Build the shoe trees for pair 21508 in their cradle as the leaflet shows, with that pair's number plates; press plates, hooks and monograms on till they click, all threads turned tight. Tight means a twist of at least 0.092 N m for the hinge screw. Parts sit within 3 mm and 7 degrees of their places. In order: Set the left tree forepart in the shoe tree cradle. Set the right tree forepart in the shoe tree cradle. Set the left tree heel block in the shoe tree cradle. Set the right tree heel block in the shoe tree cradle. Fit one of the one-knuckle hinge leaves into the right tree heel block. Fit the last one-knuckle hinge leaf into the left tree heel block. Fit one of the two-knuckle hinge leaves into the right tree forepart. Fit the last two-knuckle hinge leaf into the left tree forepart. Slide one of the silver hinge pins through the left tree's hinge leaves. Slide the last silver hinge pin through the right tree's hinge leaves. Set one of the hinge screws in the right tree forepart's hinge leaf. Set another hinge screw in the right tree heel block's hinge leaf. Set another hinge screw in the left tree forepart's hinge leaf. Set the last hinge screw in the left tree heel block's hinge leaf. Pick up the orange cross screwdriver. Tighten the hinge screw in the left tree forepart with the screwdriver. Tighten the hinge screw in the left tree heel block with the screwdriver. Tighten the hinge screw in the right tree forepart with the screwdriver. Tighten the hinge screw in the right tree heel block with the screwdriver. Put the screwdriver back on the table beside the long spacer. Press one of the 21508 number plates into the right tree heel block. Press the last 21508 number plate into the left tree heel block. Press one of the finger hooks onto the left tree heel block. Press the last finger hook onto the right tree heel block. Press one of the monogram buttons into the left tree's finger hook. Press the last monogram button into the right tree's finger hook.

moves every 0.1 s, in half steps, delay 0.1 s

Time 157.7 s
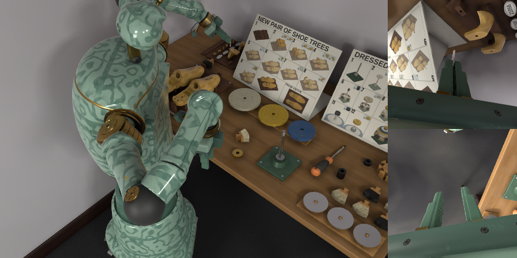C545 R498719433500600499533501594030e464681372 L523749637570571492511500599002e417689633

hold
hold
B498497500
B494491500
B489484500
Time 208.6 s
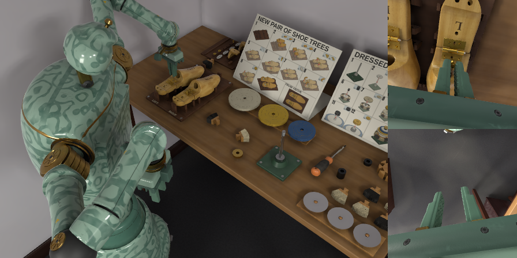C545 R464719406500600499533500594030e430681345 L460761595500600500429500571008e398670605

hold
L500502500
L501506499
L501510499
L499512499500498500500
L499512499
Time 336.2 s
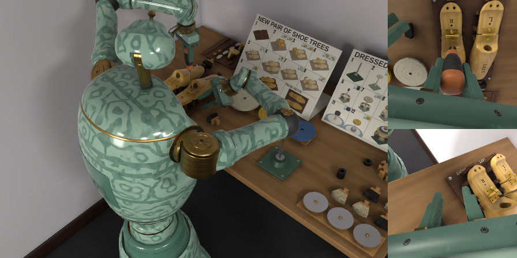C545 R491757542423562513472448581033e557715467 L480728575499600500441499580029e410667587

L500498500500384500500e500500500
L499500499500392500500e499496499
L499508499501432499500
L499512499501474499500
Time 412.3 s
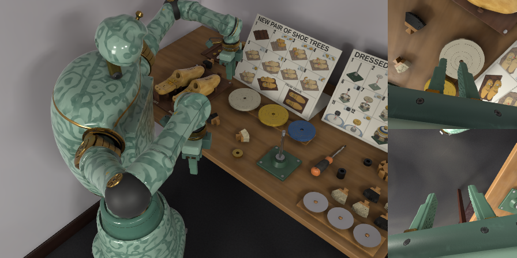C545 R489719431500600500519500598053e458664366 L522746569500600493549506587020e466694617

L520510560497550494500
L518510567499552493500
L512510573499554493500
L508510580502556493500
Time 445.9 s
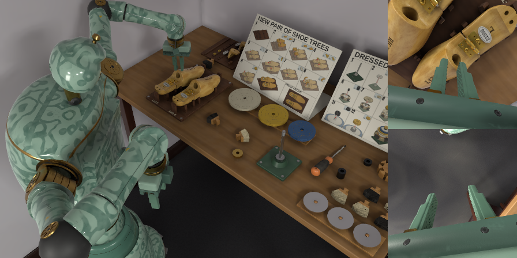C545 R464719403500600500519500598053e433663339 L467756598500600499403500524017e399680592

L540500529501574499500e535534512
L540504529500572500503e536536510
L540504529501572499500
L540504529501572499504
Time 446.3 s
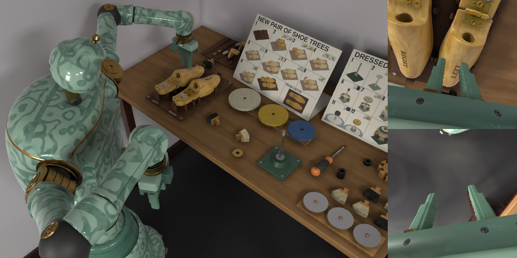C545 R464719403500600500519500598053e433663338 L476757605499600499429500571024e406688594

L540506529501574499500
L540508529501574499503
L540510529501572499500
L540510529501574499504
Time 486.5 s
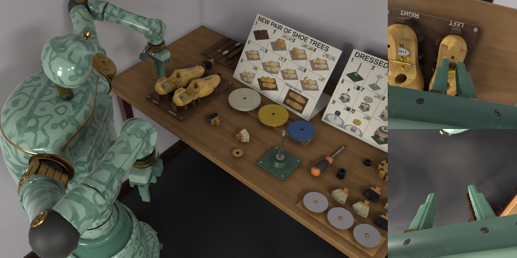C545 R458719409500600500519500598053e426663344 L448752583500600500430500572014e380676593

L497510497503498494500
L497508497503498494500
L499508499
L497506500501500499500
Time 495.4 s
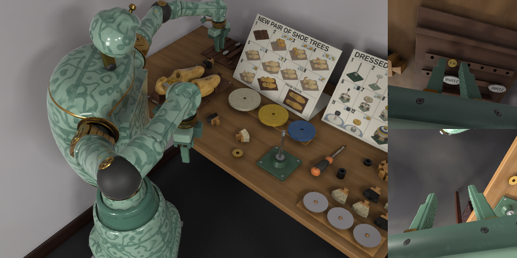C545 R483719442500600500519500598053e452663377 L512777665500600500569500572024e450706632

L499512501
L499512501
L500510500
L500498500
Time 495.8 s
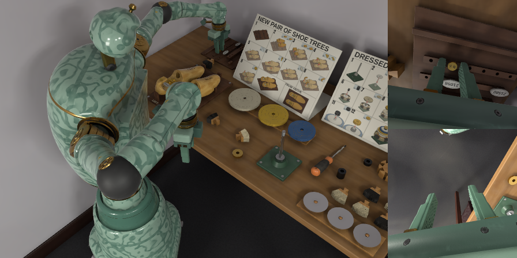C545 R483719442500600500519500598053e452663377 L512780665500600500569500572024e451706631

hold
hold
hold
hold
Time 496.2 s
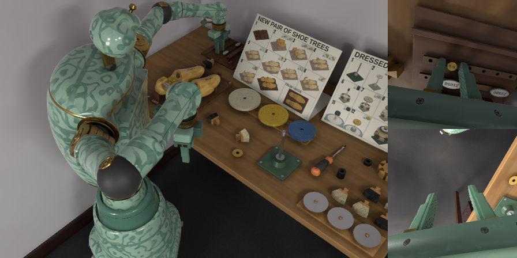C545 R483719442500600500519500598053e452663377 L512780665500600500569500572024e451706631

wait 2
L500496500499500501500
L500494500500500503483
L500494500
hold
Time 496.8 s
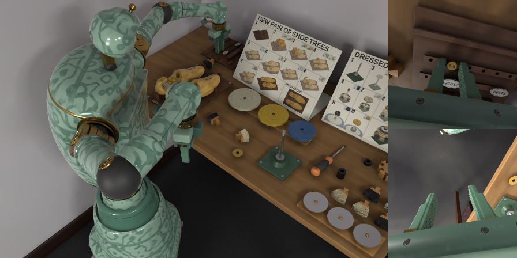C545 R483719442500600500519500598053e452663377 L512779665499600499569501572014e452707631

hold
hold
hold
L499482501
L499468501
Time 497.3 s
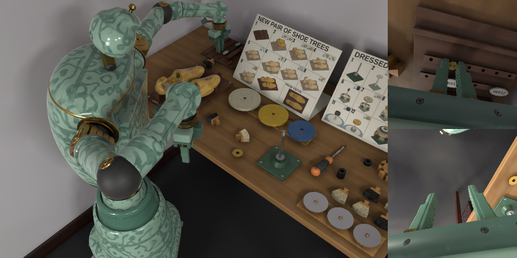C545 R483719442500600500519500598053e452663377 L512779665499600500570501572014e452706631

L499474499
hold
L500500500
hold
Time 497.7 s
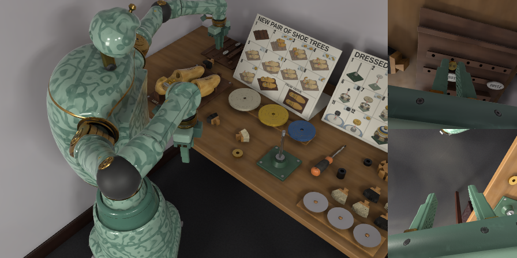C545 R483719442500600500519500598053e452663377 L512775665499600500569501572014e450705632

B499500500
B494496500
B483489500
B471482500
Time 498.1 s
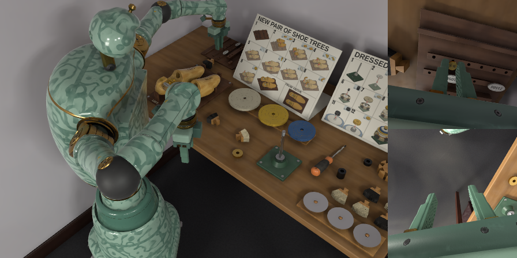C545 R482719442499600500519500598053e451663377 L511776664499600499569501572014e450705631

B463476500
B458473500
B457472501
B460475501
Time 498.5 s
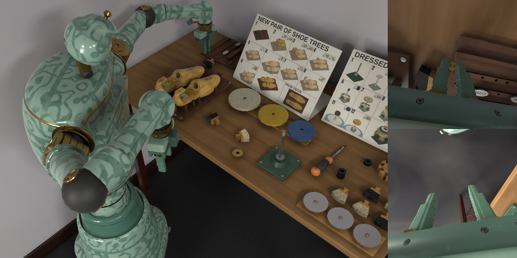C545 R464719433500600500519500598053e435663369 L493775656499600500569501572014e434705624

B467479500
B477485500
B488492500
hold
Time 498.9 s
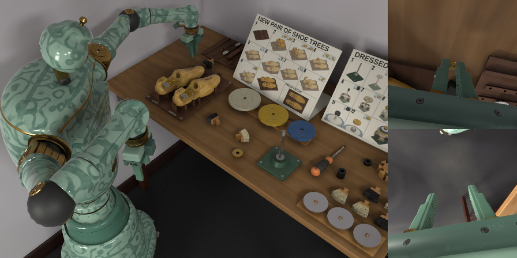C545 R451719427500600500519500598053e421663362 L479774649500600500569500572014e419705616

hold
hold
hold
hold
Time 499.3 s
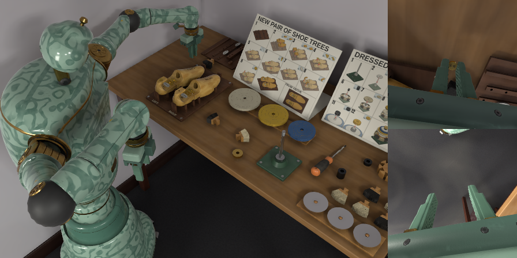C545 R451719427500600500519500598053e420663362 L480775650499600500569501572014e418705616

hold
L496480474500486500500
L491458446500472500500
L488442430500464500500
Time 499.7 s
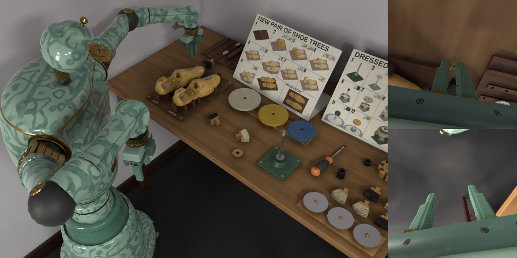C545 R451719427499600500519500598053e420663362 L479772646499600500564500577014e417704616

L489442426499462501500
L491448425497460500500
L491454425497460500500
L488460424499462501500
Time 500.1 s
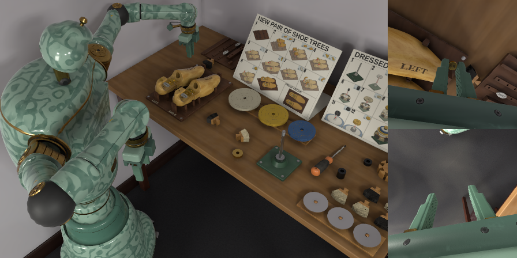C545 R451719427499600500519500598053e420663362 L477761631500600501541499591014e408699618

L489468423497462503500
L489476423497460503500
L491482425499460501500
L489486423499460501500
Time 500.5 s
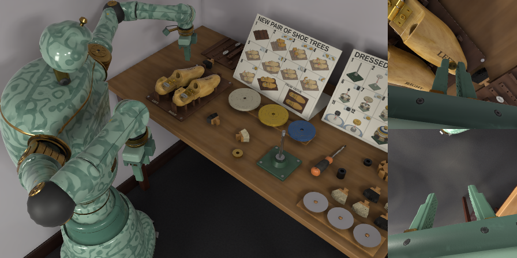C545 R451719427499600500519500598053e420663362 L475755615499600500514500599014e404696618

L489488423497460500500
L488492424497460500500
L488494424499460501500
L489494423499462501500
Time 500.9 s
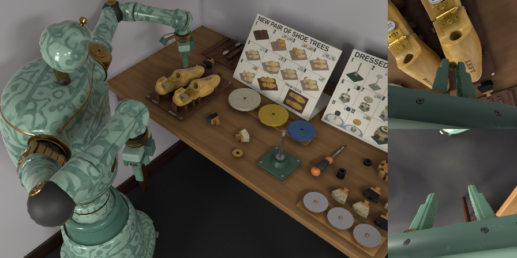C545 R451719427500600500519500598053e420663362 L473753599500600500485500599014e404695618

L489496423499462501500
L489496423499460501500
L491494425500460500500
L489494426500460500500
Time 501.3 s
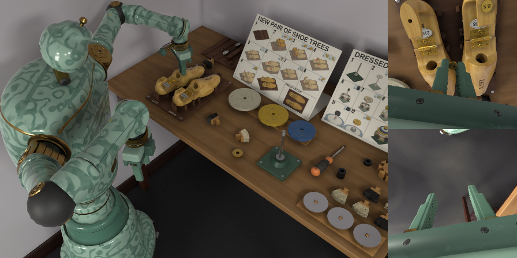C545 R451719427500600500519500598053e420663362 L471752583499600500457500590014e408697618

L489496426499462501500
L491496427497464500500
L492496434499466501500
L493496460500478500500
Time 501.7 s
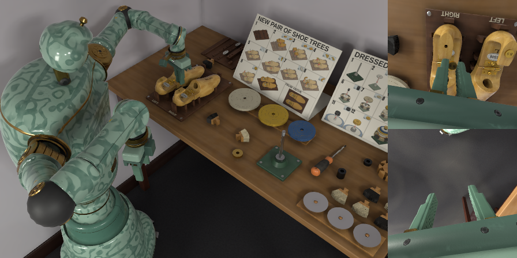C545 R451719427500600500519500598053e420663362 L469752568500600500435500576014e415702617

hold
hold
hold
hold
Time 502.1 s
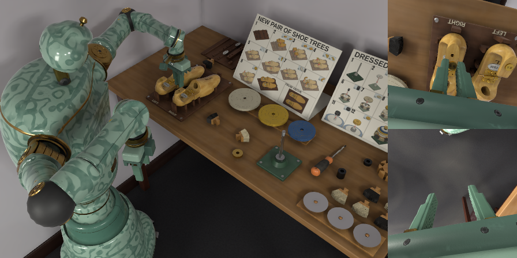C545 R451719427500600500519500598053e420663362 L469751565500600500430500571014e419704616

L499504499500498500500
L497508497
L496510496499498501500
L496510496500498500500
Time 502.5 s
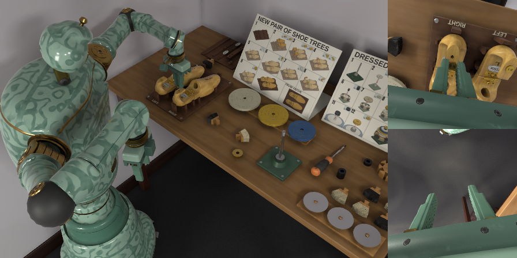C545 R451719427500600500519500598053e420663362 L468752564500600500429500571014e419704616

L496510496500496500500
L496508496
L497506497
hold
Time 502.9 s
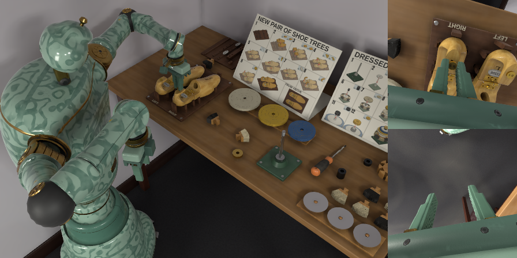C545 R451719427500600500519500598053e420663362 L468755563499600500428500569014e419704616

L500504500
L500508500
L500512500
hold
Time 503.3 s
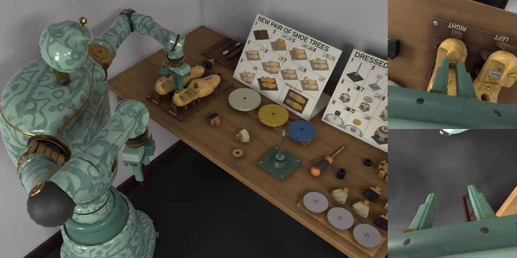C545 R451719427500600500519500598053e420663362 L468756563499600500428500569014e419705616

hold
hold
L497502500
L497506500
L500510500
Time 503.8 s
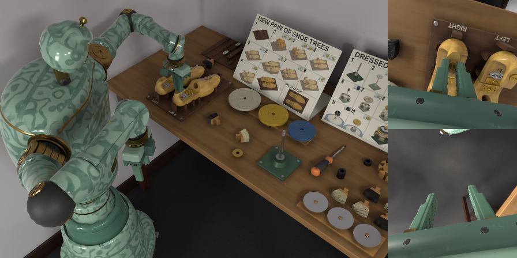C545 R451719427500600500519500598053e420663362 L468757563499600499428500569014e419705616

L500512500
L499516499
L499518499
hold
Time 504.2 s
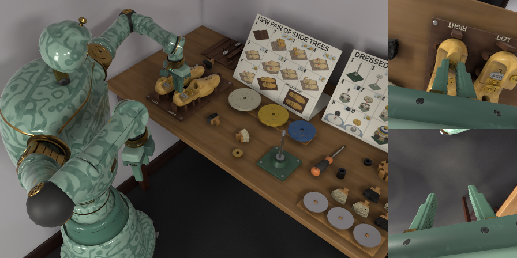C545 R451719427500600500519500598053e420663362 L468757563500600500428500569014e419705616

L501500501500500500500
L500500500499500501500
hold
hold
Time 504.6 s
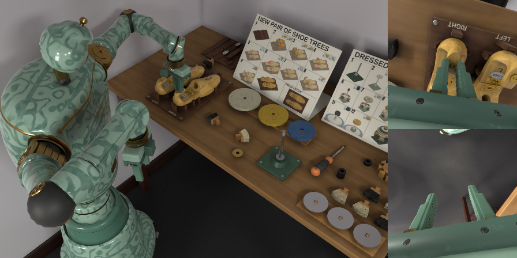C545 R451719427499600500519500598053e420663362 L468757563499600500428499569014e419705616

hold
hold
hold
L499502499499500499510
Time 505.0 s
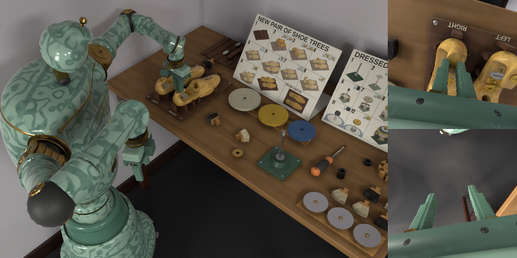C545 R451719427500600500519500598053e420663362 L468757563499600500428499569014e419705616

L497502497
L497502500499500501500
hold
L500500500
